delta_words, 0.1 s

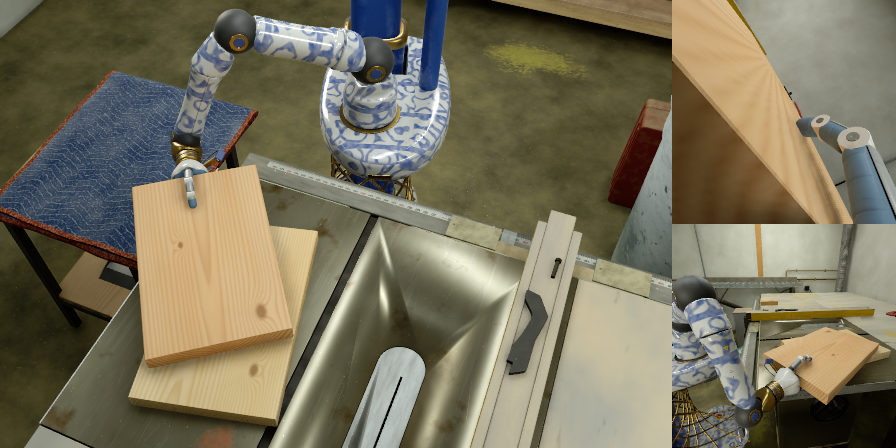R -337 1178 961, 24 -10 -97, -85 -50 -16, 59, tips 0 -53 146, 17 12 146, -38 11 145. Camera 2110, -1 79 61, 100 2 0

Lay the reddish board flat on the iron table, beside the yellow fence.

R up 3 tipaway 1 tipright 1 close 15t500532494i468480475m526496494
